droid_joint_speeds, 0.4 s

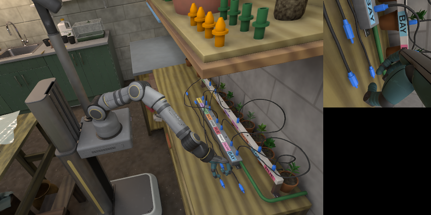R joints 19 59 -33 74 -88 -22 61, 554 -400 50, 3 -53 -85, 100 5 0, 11, tips 15 23 90, 15 56 92, 6 37 62. Torso joints 573. Base. Camera 316 -849 814, 5 80 -60, 98 -16 -13

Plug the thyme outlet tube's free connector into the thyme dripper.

[0.00, 0.01, 0.00, -0.01, -0.01, 0.01, 0.02, 0.86, 0.000, 0.000, 0.000, 0.000, 0.000, 0.000, 0.000, 0.000, 0.000, 0.000, 0.000, 0.000, 0.000]
